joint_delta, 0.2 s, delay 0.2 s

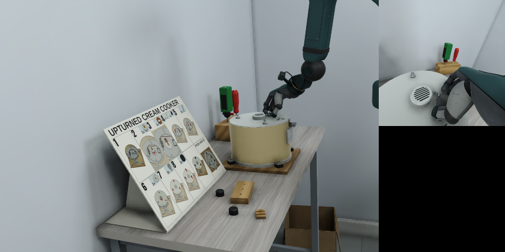R joints 75 34 136 -39 44, 219 -459 153, 49 -19 -85, -32 -95 3, 10, tips 17 28 107, 18 63 108, 7 43 74. Torso joints 720. Base. Camera 1092 635 499, -44 -86 -25, -87 48 -10

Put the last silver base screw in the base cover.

R498513506459527501t501500500i500500500m500500500 B500500500
